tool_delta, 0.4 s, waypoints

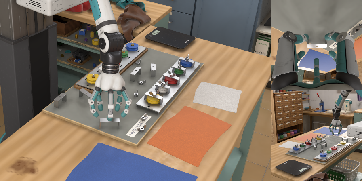R -32 922 1325, 2 97 -23, 65 -19 -73, 82, tips 0 -49 147, 47 -15 146, 29 40 147, -29 39 146, -46 -15 146. Camera 997, 4 53 85, 100 -7 0

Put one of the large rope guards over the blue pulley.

R507493528500500500501t500500500i500500500m500500500r500500500l500500500
